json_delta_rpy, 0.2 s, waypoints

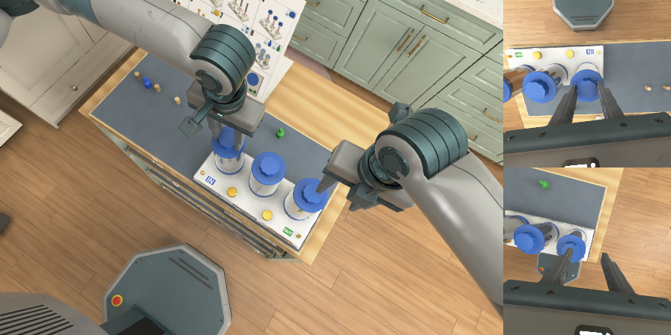R 560 -240 237, 0 1 -100, 8 -100 -1, 62. L 549 17 202, 0 0 -100, -11 99 0, 43. Base. Camera 350 -139 785, 28 13 -95, 55 -83 5

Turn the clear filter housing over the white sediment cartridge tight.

{"right": {"position": {"x": -0.4, "y": 0.0, "z": -0.2}, "rotation": {"roll": -0.5, "pitch": 0.1, "yaw": -0.3}}, "left": {"position": {"x": 0.4, "y": 0.1, "z": -0.5}, "rotation": {"roll": 0.0, "pitch": 0.1, "yaw": -66.0}, "grip": 0.26}, "base": {"forward": 0.0, "left": 0.2, "turn_left": 0.0}}
